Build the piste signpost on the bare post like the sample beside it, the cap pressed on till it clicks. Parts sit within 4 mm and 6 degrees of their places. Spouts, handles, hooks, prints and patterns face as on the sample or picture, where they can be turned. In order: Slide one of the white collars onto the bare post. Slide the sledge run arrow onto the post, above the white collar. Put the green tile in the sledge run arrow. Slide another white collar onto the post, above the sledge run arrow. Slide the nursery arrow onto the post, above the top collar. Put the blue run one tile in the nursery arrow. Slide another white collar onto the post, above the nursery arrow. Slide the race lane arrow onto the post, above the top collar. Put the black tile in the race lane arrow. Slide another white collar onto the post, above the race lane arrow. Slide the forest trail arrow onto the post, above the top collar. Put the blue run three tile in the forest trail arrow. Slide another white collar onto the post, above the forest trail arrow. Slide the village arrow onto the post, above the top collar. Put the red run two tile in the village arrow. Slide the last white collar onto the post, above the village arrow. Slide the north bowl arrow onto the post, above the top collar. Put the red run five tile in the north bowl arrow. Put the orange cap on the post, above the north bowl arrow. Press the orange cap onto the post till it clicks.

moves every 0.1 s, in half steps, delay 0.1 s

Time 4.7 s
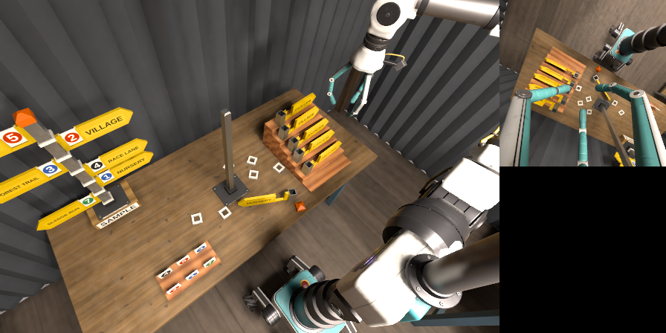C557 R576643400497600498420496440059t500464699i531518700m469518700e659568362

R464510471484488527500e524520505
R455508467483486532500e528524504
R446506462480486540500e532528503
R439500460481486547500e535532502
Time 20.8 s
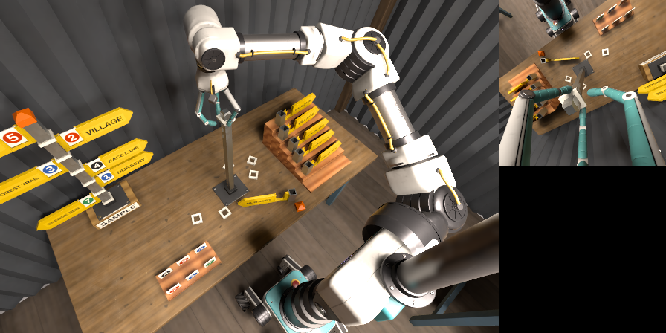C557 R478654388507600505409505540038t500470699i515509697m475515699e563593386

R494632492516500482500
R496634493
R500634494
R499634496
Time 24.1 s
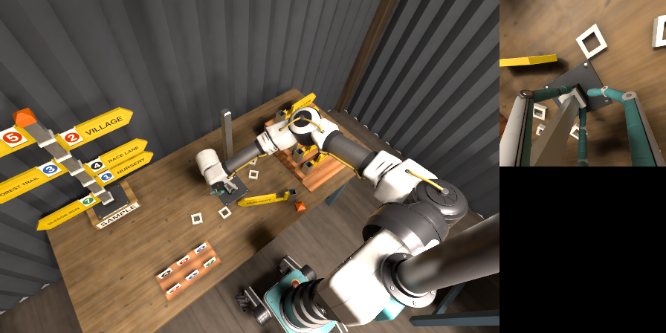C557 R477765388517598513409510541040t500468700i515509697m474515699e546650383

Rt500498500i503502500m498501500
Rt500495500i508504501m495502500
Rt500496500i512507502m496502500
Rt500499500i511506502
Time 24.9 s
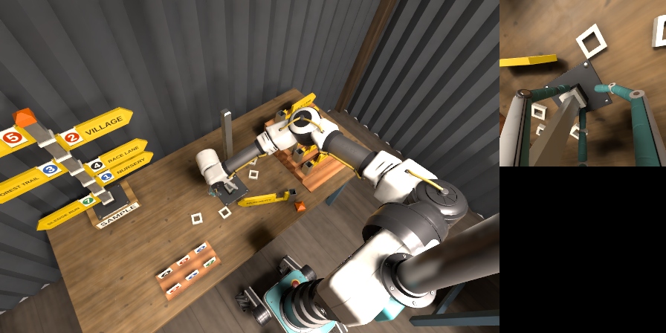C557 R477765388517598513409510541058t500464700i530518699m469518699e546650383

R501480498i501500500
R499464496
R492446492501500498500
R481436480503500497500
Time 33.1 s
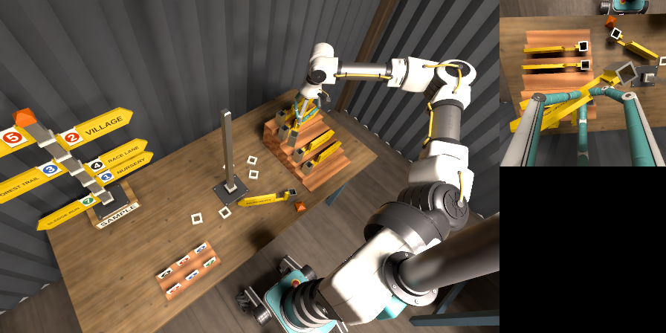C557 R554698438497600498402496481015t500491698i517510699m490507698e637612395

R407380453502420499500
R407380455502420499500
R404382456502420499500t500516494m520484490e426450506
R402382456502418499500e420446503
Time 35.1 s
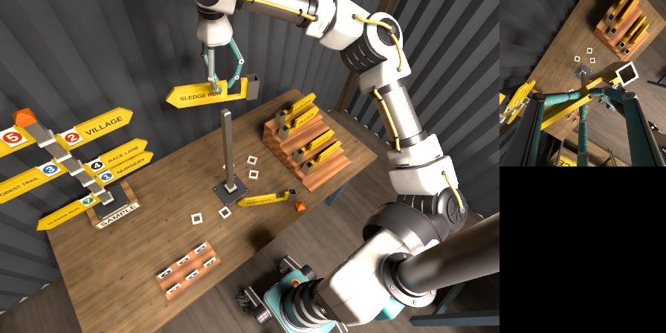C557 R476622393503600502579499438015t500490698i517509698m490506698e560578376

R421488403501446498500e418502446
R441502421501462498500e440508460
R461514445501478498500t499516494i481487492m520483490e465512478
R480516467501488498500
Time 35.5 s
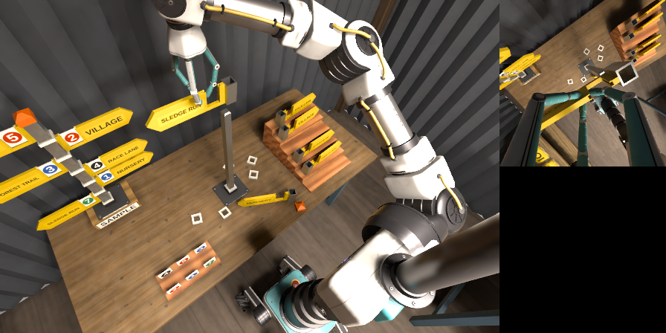C557 R465621380504600503591497460015t500490698i517509698m489506698e549578369

hold
R498504491500498500500
hold
hold
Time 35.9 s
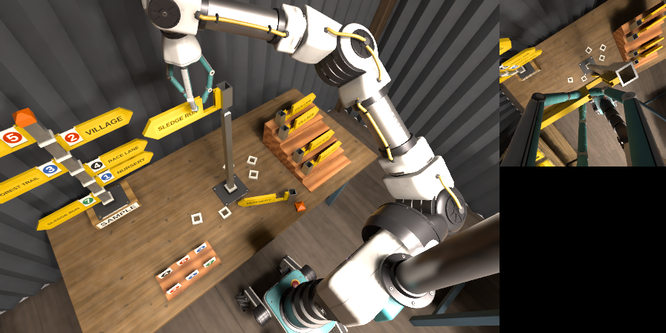C557 R464623379504600503592497462015t500490698i517509698m489505698e548579369

hold
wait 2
R499508496500504500500
R500518494
R500528494500506500500
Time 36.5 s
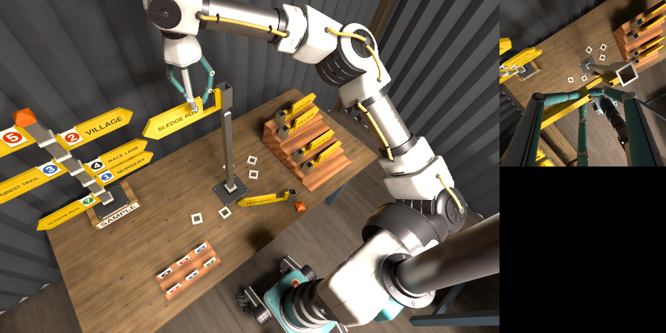C557 R464624378504600503592497461015t500490698i517509698m489505698e549580369

R500530494
R500532494
R501534496
R501542496e507518519
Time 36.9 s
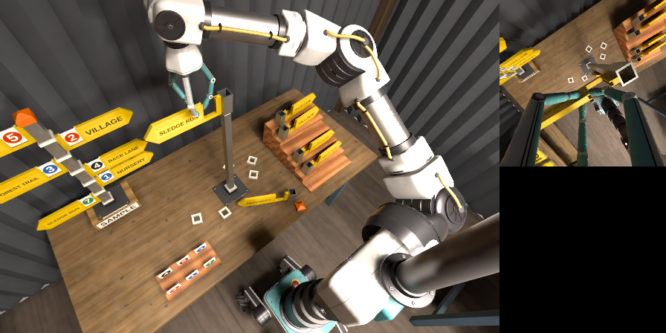C557 R464630378504600503591497459015t500490698i517509698m489505698e550582372

R499554498t499517494i482488493e511520520
R497574495e509530526
R498594493e510540532
R499614496e509548536
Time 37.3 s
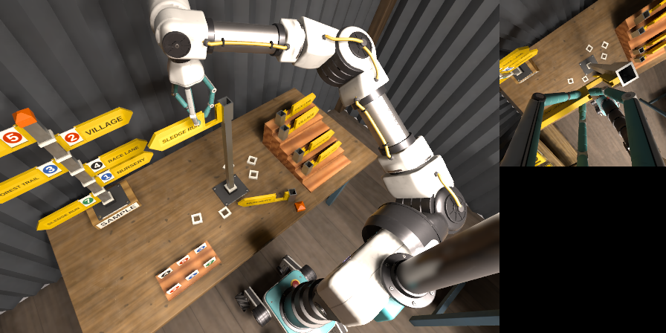C557 R464640378504600503591497459015t500490698i517509698m489505698e551585376

R499624496e509552536
R499628496e507558535
R499630496e507560533
R499630496e502562530
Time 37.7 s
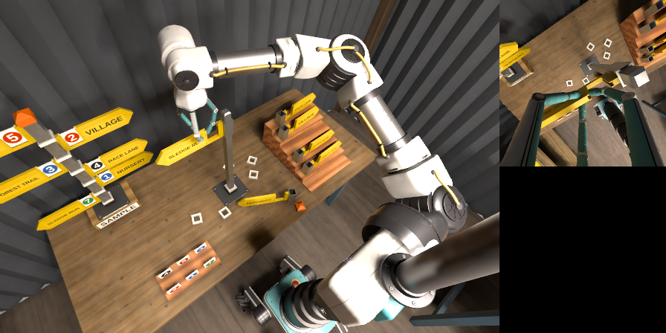C557 R464660378504600503591497459015t500490699i516509698m489505698e553594381

R499630496e499564527
R499630496t499517493i484488493m521484489e500562523
R501630496t499518493e494566521
R501632496t499518493e497564518
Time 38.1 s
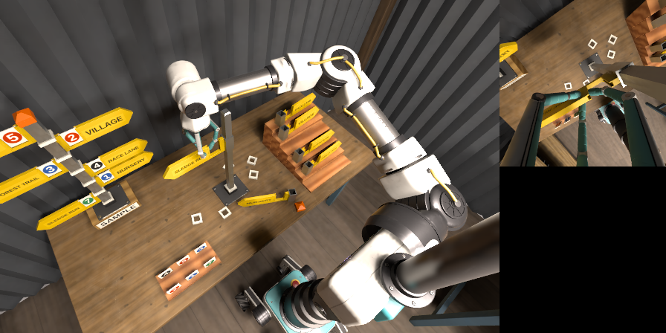C557 R464681378505600503591497459015t500490698i516509698m489505698e552603385

R499630496t499517494e496568515
R499632496t499517494e490568514
R499630496t499517493
R499630496t499518493
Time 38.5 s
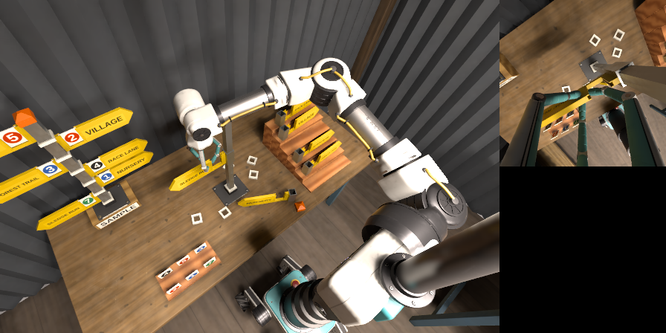C557 R464702378505600502591497459015t500489699i516509698m489505698e551613387

R499630496t499517494e487572503
R499632498501500502500t499517494i485489494e487572501
R499630496t499517494e486572498
R501630496t499517494e485578496
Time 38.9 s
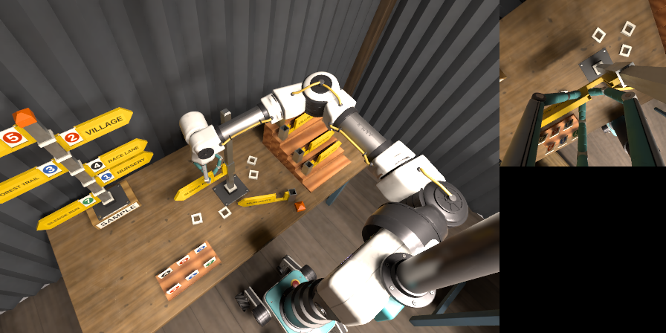C557 R464723378504600503591497459015t500490699i516509698m489505698e549624387

R499628496t499518493e484578491
R499616496t499516494m521484489e484574489
R499600496t499517494e485566487
R501578496t499517494e489550489
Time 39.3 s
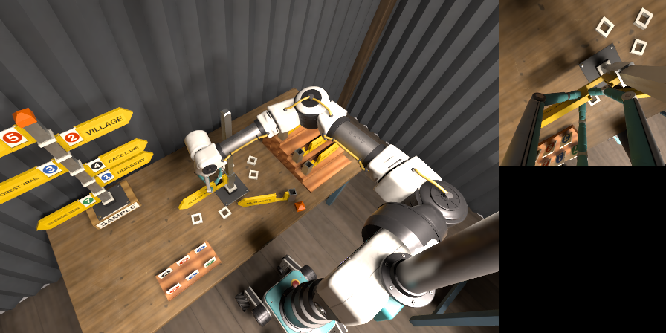C557 R464742378504600503591497459015t500489699i517509698m489505698e546635386

R499560496t499518493
R499542498t498518493
R499528498t498517494i485489494
R499518498t498517494
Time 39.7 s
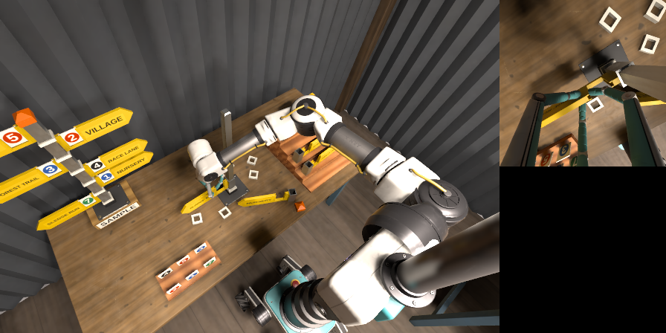C557 R464750378504600503591498459015t500489699i517509698m489505698e545641384

Rt498518493i486489494m522483489
Rt498518493
Rt498517494
Rt498516494
Rt498517494m521483489
Rt499513496i489492496m516487492
Rt500504499i496497499m506496498
Rt500499500i501500500m499500500
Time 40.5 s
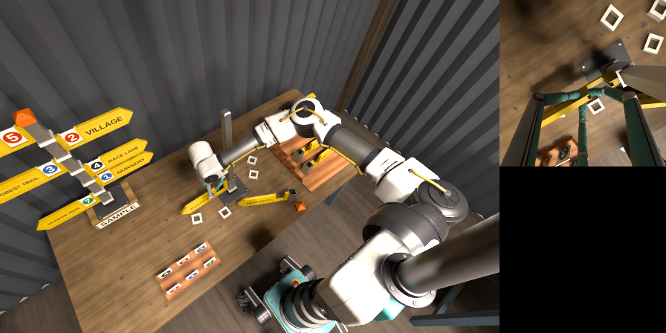C557 R464752378504600503591498459015t500489699i517509698m489505698e545642384

Rt500499500i501501500m499501500
Rt500498500i501501500m498500500
Rt500498500i501501500m498500500
Rt500492500i505502500m494503500
Rt500491500i507504500m493504500
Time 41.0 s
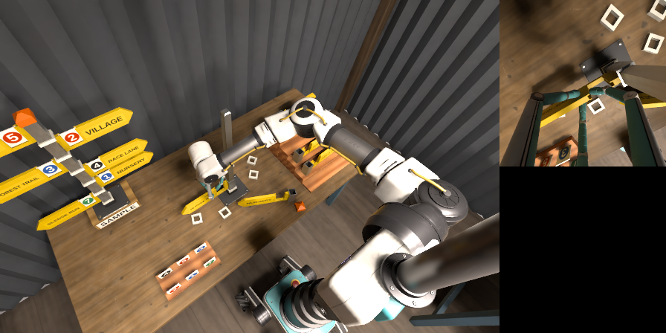C557 R464752378504600503591498459022t500486699i520511699m487507699e545642384

Ri505503500
Ri501501501m497502501
Ri498499501
Ri496499501
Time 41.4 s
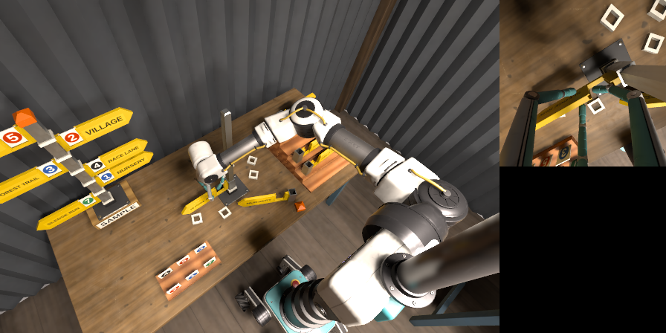C557 R464752378504600503591498459036t500477699i525514699m480511700e545642384

R501494498t500499500i496498500m500501500
R501482498
R501466498
R502446494501498498500
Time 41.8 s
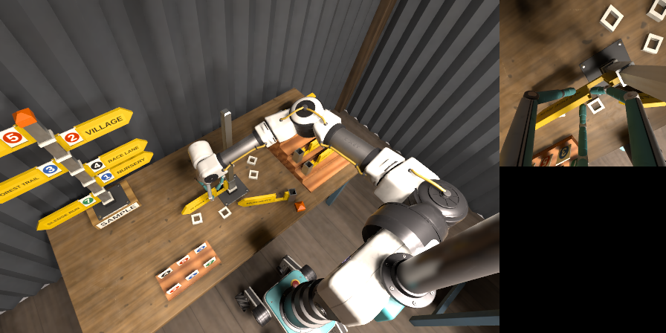C557 R464750378504600503591498459035t500477699i521512699m480512700e545640385

R500434485501496498500
R500432463501492496500
R499438435501486496500t500502500i498499500m503498500e489460495
R499456400502480494500t500504500i496498500m504497500e476468483
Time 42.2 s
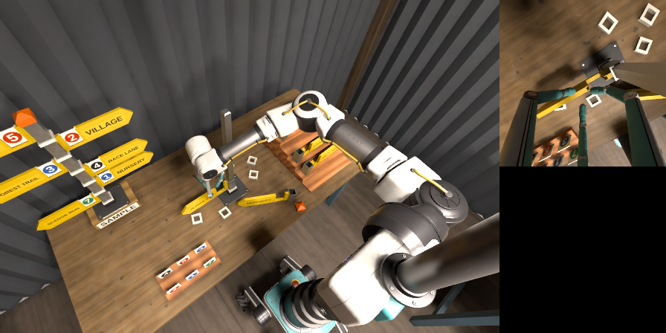C557 R464740374505600504592497462034t500477699i521512699m480511700e546635385

R500470375502474494500i496498500m504497500e462474473
R501484357502470494500t500504500i496498500m503498500e454486464
R501492351502468494500t500504499i494497498m506497498e446494456
R501498349502468494500t500501500i499499500m501500500e445500451
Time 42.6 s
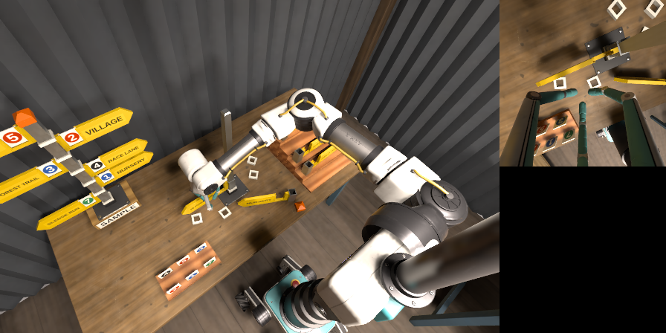C557 R464737354507600505597495476022t500482699i515509699m485508699e539631380

R501502349500468492500t500503500i496497499m505498499e441504444
R499504348500468492500t500507498i491495497m509495497e439508437
R499506348500468492500t500500501i501501501m498501501e437512430
R500510351500468494500t500497501e438516426
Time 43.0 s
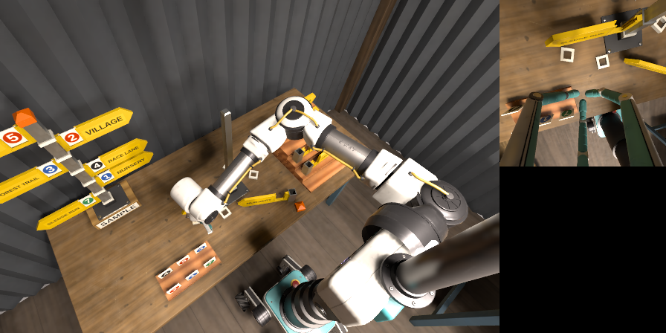C557 R464737331510599507599491493008t500487698i509505697m492505697e530632371

R501516357500470494500e441520423
R501528378500474494500
R500538402499480496500
R499542437501488496500
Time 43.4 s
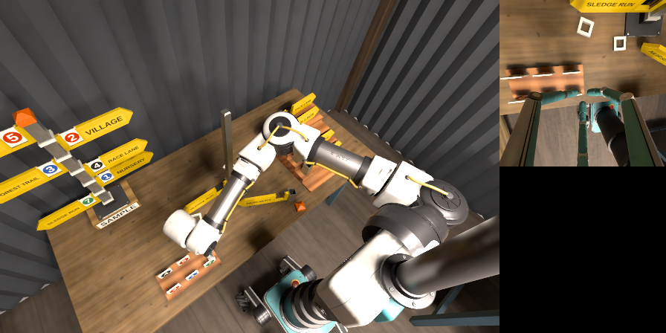C557 R464741311512599509599487508022t500483699i515509700m485509700e521635359

R500536465501492498500e488542476
R500524485
hold
hold
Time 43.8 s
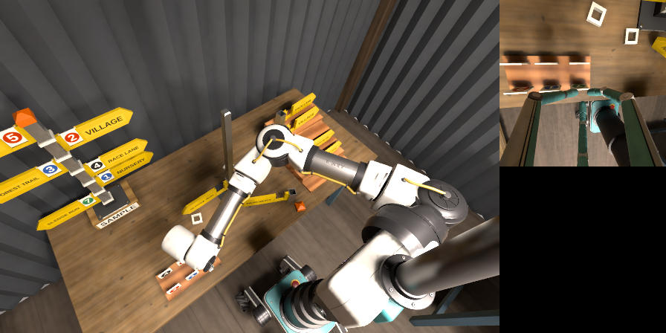C557 R464746307513599510598486511022t500483699i515509700m485509700e519640356

hold
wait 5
R502500501
hold
hold
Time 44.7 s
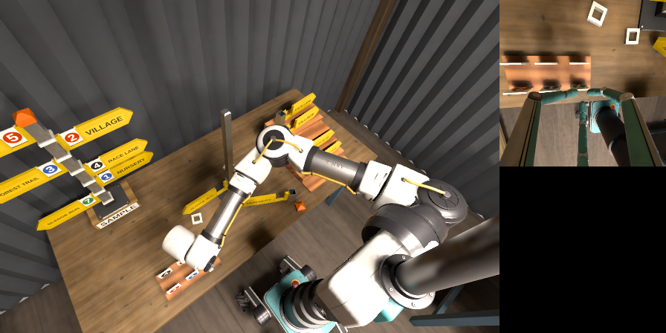C557 R464746307512599510598486512022t500483699i515509700m485509700e520641357

R502514499e506528502
R502530499e510550503
R502548499e511560499
R504560501e508558494
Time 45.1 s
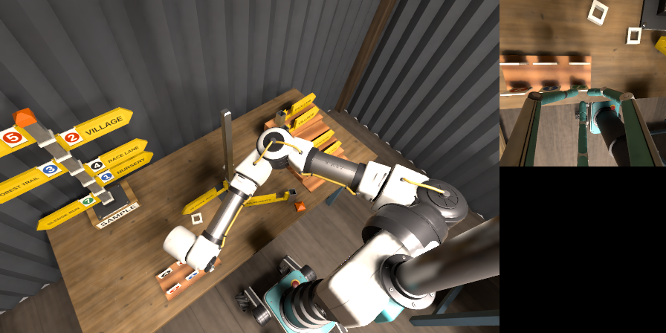C557 R464750307512599509598486512022t500483699i515509700m485509700e520646357

R502560501e509560490
R502558499t500503500i497498500m503498500e513566491
R501548498t500505500i495497500m505497500e511558491
R502538499t500505500
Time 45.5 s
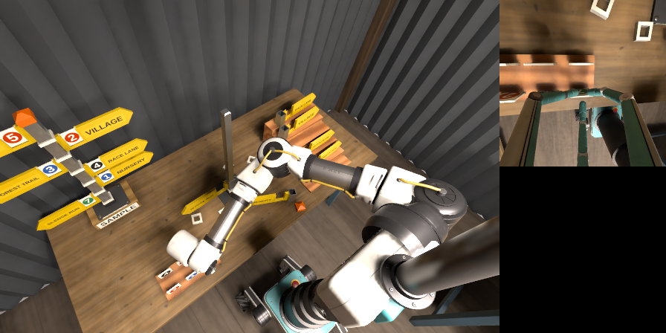C557 R465759307513599509598486512016t500485699i512507700m488507700e522655355

R500524500t500505500i495497500m505497500
Rt500505500i495497500m505497500
Rt500505500i495497500m505497500
Rt500505500i499500500m501500500
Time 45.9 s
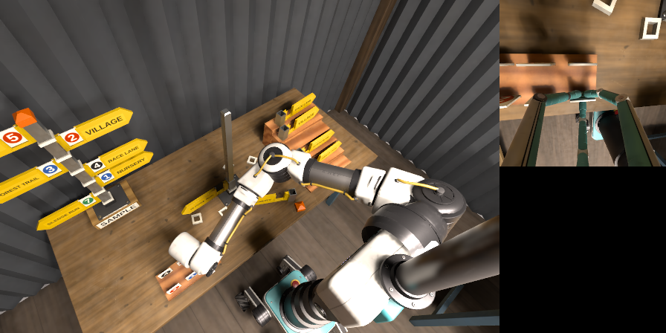C557 R465762307513599510598486512005t500491700i507504700m492505701e522658354

Rt500506500
Rt500502499i497499499m504498498
Rt500504498i491495497m511493496
Rt500508496i485492494m517489493
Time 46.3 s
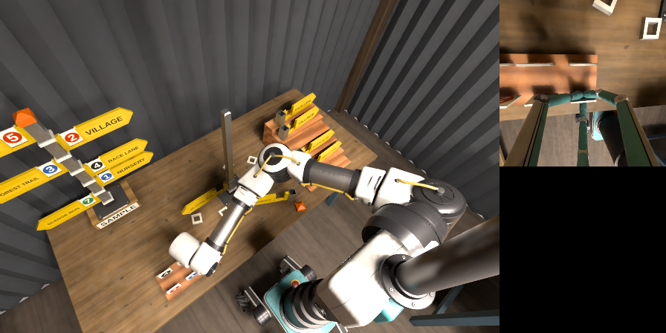C557 R465762307512599510598486512003t500493699i506503700m492505700e522658355

Rt500512495i484492493m520488491
hold
Rm518489492
Ri485492493
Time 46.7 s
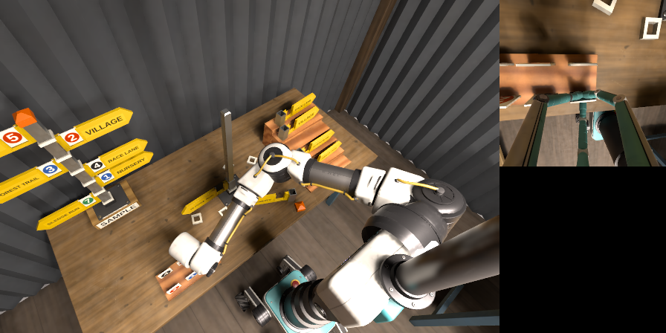C557 R465762307512599510598486512000t500494699i505502699m492505700e522658355

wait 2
R501484498
R501466498
R500446500
R500430506
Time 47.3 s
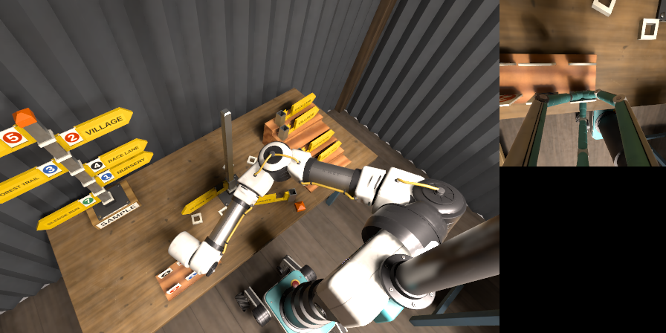C557 R464759307512599510598487512000t500494699i505501699m493505700e522656356

R503422528502500499500
R506420554503500497500
R507424585504500495500
R508432610504500493500
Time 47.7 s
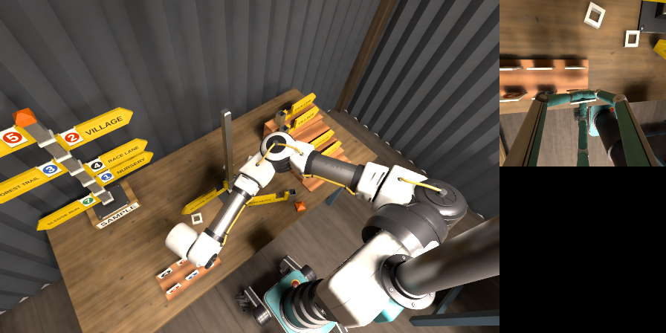C557 R465747314513599511598486511000t500494699i505501699m493505700e524649361

R508442625504500493500
R509448631504500493500e538456556
R508452635e541458555
R510454636504500495500e540460551
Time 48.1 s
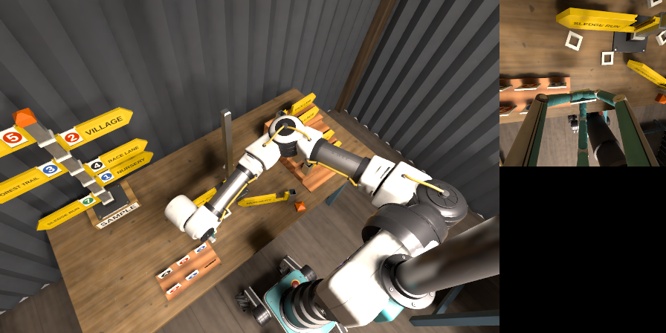C557 R466739334517598513598482511000t500494699i505501699m493505700e530642371

R510456636504500495500e539466546
R510458636506500493500e537470539
R510460636506500493500e534472534
R510462636506500493500e531474530
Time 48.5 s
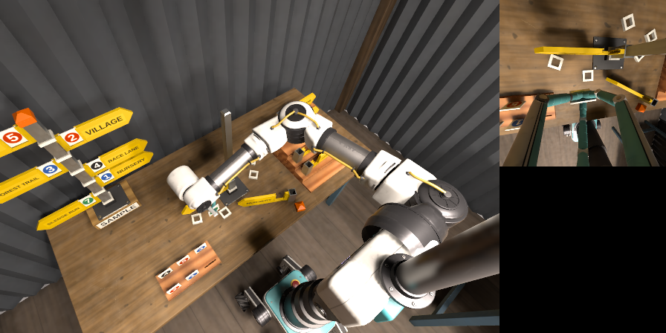C557 R468732356520597515597479511000t500494699i505501699m493505700e537637378

R508466633
R510476627504500495500
R507492608504500495500
R505508585
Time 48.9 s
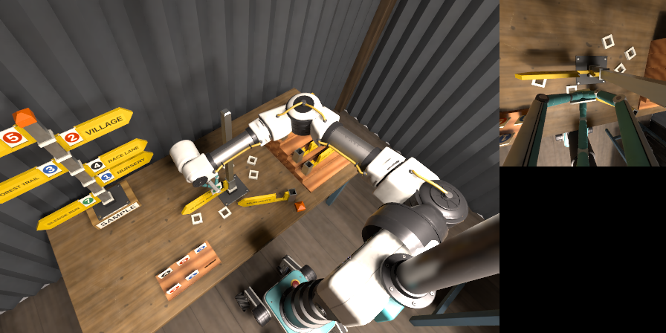C557 R470728376522596516597476510000t500494699i505501699m493505700e541635382

R504522553505500497500
R502526530
R501520511
hold
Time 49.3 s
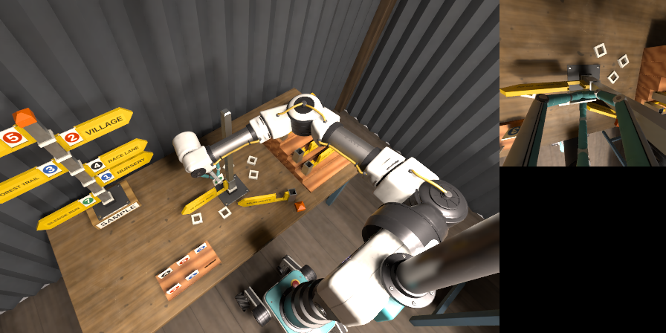C557 R470732384524596518596475510000t500494699i505501699m493505700e541637382

hold
R501498498500500500500
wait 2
R499498498
hold
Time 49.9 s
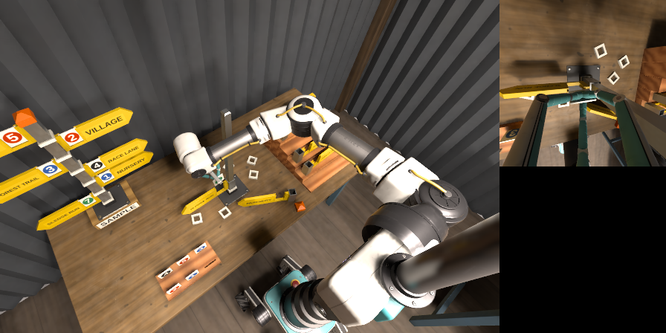C557 R470732384523596518596475510000t500494699i505501699m493505700e541637382

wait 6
R499498496
hold
hold
R501500496500502500500
R502504494502506501500
R500508492502512501500
